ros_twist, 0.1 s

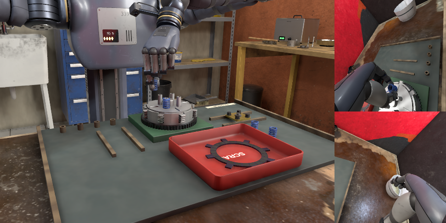R 461 -345 297, 0 0 -100, 92 -39 0, 96, tips 15 -12 123, 21 106 124, 4 106 125, -13 107 122, -28 104 102. L 439 5 120, 1 0 -100, -75 66 -1, 6, tips 15 -32 124, 16 -60 125, 6 -45 63, -10 -43 56, -22 -42 51. Camera 1060 -232 268, -87 38 -31, 40 92 2

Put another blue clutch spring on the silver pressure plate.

right_twist: {linear: {x: 0.000, y: 0.000, z: 0.000}, angular: {x: 0.00, y: 0.00, z: 0.00}}
right_gripper: {position: 0.096}
right_thumb: {thumb_x: 0.000, thumb_y: 0.000, thumb_z: 0.000}
right_index: {index_x: 0.000, index_y: 0.000, index_z: 0.000}
right_middle: {middle_x: 0.000, middle_y: 0.000, middle_z: 0.000}
right_ring: {ring_x: 0.000, ring_y: 0.000, ring_z: 0.000}
right_little: {little_x: 0.000, little_y: 0.000, little_z: 0.000}
left_twist: {linear: {x: -0.015, y: 0.047, z: -0.009}, angular: {x: 0.00, y: 0.00, z: 0.00}}
left_gripper: {position: 0.000}
left_thumb: {thumb_x: 0.000, thumb_y: 0.000, thumb_z: 0.000}
left_index: {index_x: 0.000, index_y: 0.000, index_z: 0.000}
left_middle: {middle_x: 0.000, middle_y: 0.000, middle_z: 0.000}
left_ring: {ring_x: 0.000, ring_y: 0.000, ring_z: 0.000}
left_little: {little_x: 0.000, little_y: 0.000, little_z: 0.000}
